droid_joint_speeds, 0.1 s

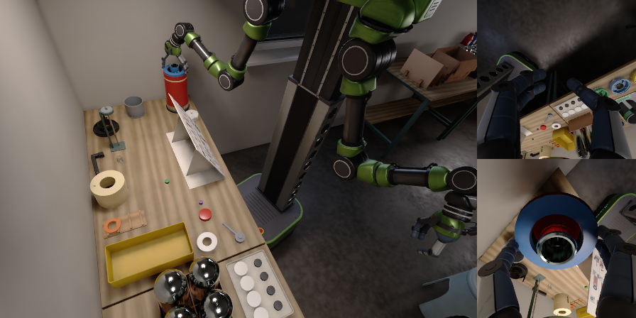R joints 79 13 104 17 -80 156, 207 -710 264, 0 0 -100, -61 79 0, 119, tips 0 -69 146, 12 67 147, -12 67 147. L joints 87 14 119 31 -104 144, 163 665 355, 0 0 -100, 82 57 0, 32, tips 0 25 145, 12 -24 146, -12 -24 146. Torso joints 703. Base. Camera 859 510 1041, -49 -46 -74, -76 64 11

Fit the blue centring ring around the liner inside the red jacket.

[0.01, -0.01, 0.01, 0.01, 0.00, -0.01, 0.17, 0.000, -0.051, -0.011, 0.000, 0.025, -0.008, 0.000, 0.020, -0.005, 0.00, 0.00, 0.00, 0.00, 0.00, 0.00, 0.75, 0.000, 0.000, 0.000, 0.000, 0.000, 0.000, 0.000, 0.000, 0.000, 0.000, 0.000, 0.000, 0.00]
